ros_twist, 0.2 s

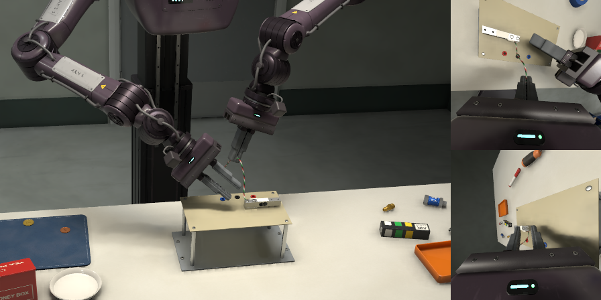R 635 -78 148, 48 67 -57, -7 -62 -78, 22. L 554 -38 179, 13 -39 -91, -7 -92 38, 1. Camera 1874 -632 1006, -80 35 -49, 36 93 6

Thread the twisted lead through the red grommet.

right_twist: {linear: {x: 0.001, y: 0.001, z: 0.001}, angular: {x: 0.00, y: 0.00, z: 0.00}}
right_gripper: {position: 0.022}
left_twist: {linear: {x: 0.033, y: 0.021, z: 0.018}, angular: {x: 0.15, y: -0.67, z: -0.01}}
left_gripper: {position: 0.000}
